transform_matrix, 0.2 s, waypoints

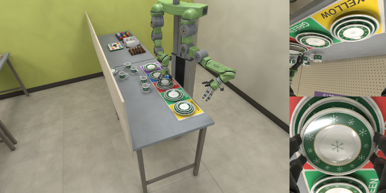R 258 90 878, 0 -1 -100, -94 35 -1, 106, tips 18 -62 148, 18 60 148, -18 60 147, -18 -61 147. L 258 542 973, 41 -53 -74, 79 61 0, 126, tips 19 101 127, 18 -102 129, -18 -102 128, -18 102 129. Base. Camera 1368 1232 1919, -47 -64 -61, -77 63 -7
right matrix: -0.345 -0.939 0.004 0.258 -0.939 0.345 -0.009 0.090 0.007 -0.006 -1.000 0.878; gripper: 0.106; thumb: 0.018 -0.062 0.148; index: 0.018 0.060 0.148; middle: -0.018 0.060 0.147; ring: -0.018 -0.061 0.147
left matrix: -0.455 0.789 0.414 0.258 0.587 0.615 -0.527 0.542 -0.670 0.003 -0.743 0.973; gripper: 0.126; thumb: 0.019 0.101 0.127; index: 0.018 -0.102 0.129; middle: -0.018 -0.102 0.128; ring: -0.018 0.102 0.129
base: 0.000 0.000 0.000

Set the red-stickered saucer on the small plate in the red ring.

right matrix: -0.349 -0.937 0.003 0.259 -0.937 0.349 -0.001 0.091 0.000 -0.003 -1.000 0.865; gripper: 0.092; thumb: 0.018 -0.060 0.149; index: 0.018 0.055 0.149; middle: -0.018 0.054 0.149; ring: -0.018 -0.053 0.148
left matrix: -0.455 0.789 0.414 0.258 0.587 0.615 -0.527 0.541 -0.670 0.003 -0.743 0.973; index: 0.018 -0.102 0.128; ring: -0.018 0.103 0.128
